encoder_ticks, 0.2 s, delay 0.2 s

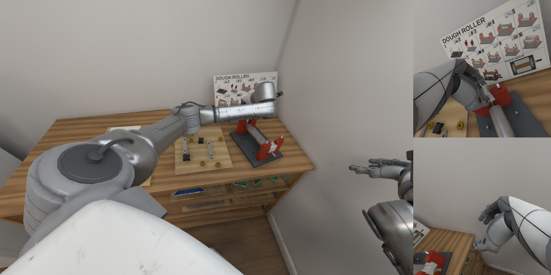R joints 27 35 -30 140 6 -101 111, 587 -187 308, 50 50 -70, 70 -71 -1, 50, tips 13 18 134, 25 84 135, 6 84 136, -11 84 132. L joints 57 32 -53 74 24 -92 106, 808 249 165, 15 -7 -99, -53 -85 -2, 24, tips 15 -31 134, 25 -71 135, 7 -71 135, -11 -68 131. Torso joints 851. Base. Head 36 47. Camera 121 47 689, 55 40 -73, 59 -81 0
2353,2450,1706,3645,2117,896,3309,50,13,18,134,25,84,135,6,84,136,-11,84,132,2698,2409,1442,2889,2319,1001,3249,24,15,-31,134,25,-71,135,7,-71,135,-11,-68,131,851,0,0,2048,2459,2582

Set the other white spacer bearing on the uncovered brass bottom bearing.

2352,2450,1705,3645,2116,897,3310,50,13,18,134,25,83,136,6,84,136,-11,84,132,2678,2393,1416,2848,2304,1052,3269,9,14,-53,127,24,-60,131,7,-63,132,-12,-65,130,851,0,0,2048,2457,2582
